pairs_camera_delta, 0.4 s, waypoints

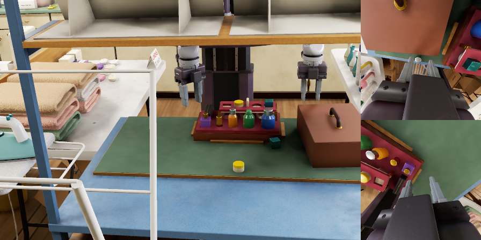R 39 -67 1627, 7 91 40, -83 27 -48, 45. L 460 -84 1677, 5 92 40, -99 -1 15, 38. Base. Camera 750, -6 -91 -40

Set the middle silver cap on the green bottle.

R: position x=-86 y=-4 z=+6 rotation rx=+0.4 ry=+3.1 rz=+1.8 | L: position x=+14 y=+41 z=+61 rotation rx=+0.3 ry=-0.5 rz=-0.6 | base forward=+0 left=+0 turn_left=+0.0
